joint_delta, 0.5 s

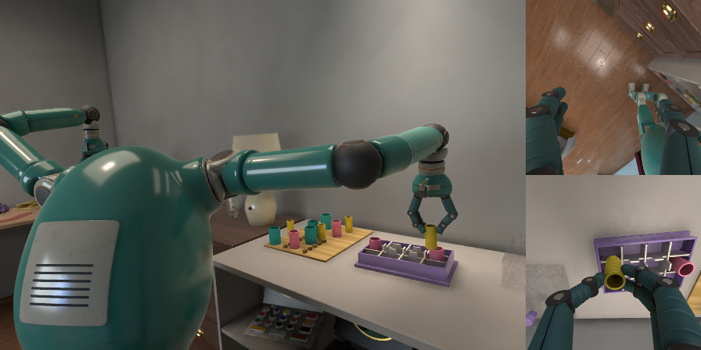R joints 129 146 -106 82 94 -91 -97, 178 -738 141, 10 -3 -99, 51 86 2, 19, tips 0 -18 145, 12 18 146, -12 17 147. L joints 31 124 12 107 -52 97 -60, 376 379 300, 0 0 -100, 0 -100 0, 126, tips 0 75 145, 12 -74 147, -12 -74 147. Torso joints 409. Base. Camera -668 -456 404, 98 18 -12, 17 -98 -7

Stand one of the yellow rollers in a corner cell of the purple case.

R461500457501531567487485t500516494i500488496m500487495 B500500500
